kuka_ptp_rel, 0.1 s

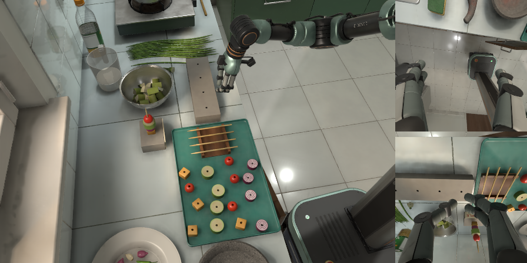R joints 13 44 102 43 -96 -80, 519 -444 159, 27 -3 -96, 4 100 -2, 13, tips 0 -16 145, 12 14 146, -12 14 146. L joints -21 136 122 -59 49 -61, 411 361 278, 0 0 -100, 0 -100 0, 126, tips 0 75 145, 12 -74 147, -12 -74 147. Torso joints 775. Base. Camera 768 300 1014, -12 -55 -82, -97 25 -3

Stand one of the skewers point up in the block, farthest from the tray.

R: PTP_REL {A1 1.35, A2 -2.24, A3 -0.01, A4 -1.90, A5 -1.22, A6 -0.04}
R: GRIP(13.0)
